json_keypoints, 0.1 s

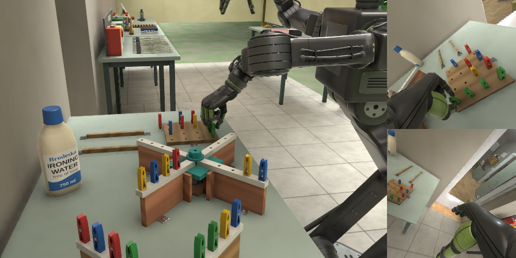R 353 -383 382, -1 0 -100, 100 0 -1, 96, tips 15 -12 123, 21 106 124, 4 106 125, -13 107 122, -28 104 102. L 459 16 53, 1 -1 -100, -98 -22 -1, 5, tips 16 -33 124, 16 -61 124, 6 -44 74, -10 -40 66, -21 -40 59. Base. Camera 506 1062 464, 1 -93 -38, -100 -2 0
{"right": {"points": [353.6, -383.6, 502.4, 295.0, -383.3, 382.7, 411.0, -383.3, 382.1], "thumb": [14.9, -12.1, 123.1], "index": [21.1, 105.7, 124.2], "middle": [3.9, 106.3, 125.3], "ring": [-12.5, 106.7, 121.6], "little": [-28.2, 104.4, 102.2]}, "left": {"points": [458.4, 17.3, 172.9, 447.2, 13.6, 52.9, 471.4, 19.0, 53.0], "thumb": [15.5, -32.5, 123.6], "index": [15.7, -60.9, 124.4], "middle": [6.0, -43.7, 73.5], "ring": [-9.8, -39.9, 65.8], "little": [-21.0, -39.6, 59.1]}, "base": [0.0, 0.0, 0.000]}

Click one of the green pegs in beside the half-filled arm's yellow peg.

{"right": {"points": [353.3, -383.2, 502.9, 294.8, -383.1, 383.2, 410.8, -383.0, 382.7], "thumb": [14.9, -12.0, 123.1]}, "left": {"points": [458.5, 17.3, 170.6, 448.1, 13.6, 50.5, 470.8, 18.7, 50.6], "thumb": [15.5, -34.5, 124.6], "index": [15.2, -60.6, 125.3], "middle": [5.7, -43.7, 74.0], "ring": [-10.6, -39.9, 66.2], "little": [-21.6, -39.6, 58.5]}}
